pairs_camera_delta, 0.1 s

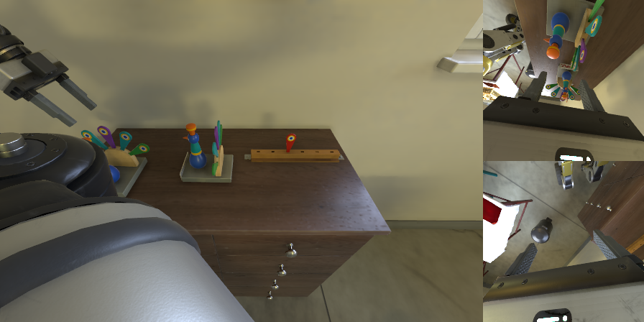R 307 101 30, 0 72 69, -71 -48 51, 110. L -373 -113 432, 49 65 58, 5 -69 72, 63. Base. Head 45 44. Camera 445, 0 -72 -69

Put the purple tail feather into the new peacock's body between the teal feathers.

R: position x=+0 y=+0 z=+0 | L: position x=+11 y=+1 z=-20 rotation rx=-0.3 ry=+0.2 rz=-0.3 grip=+33 | head pan=-0.1 tilt=+0.0
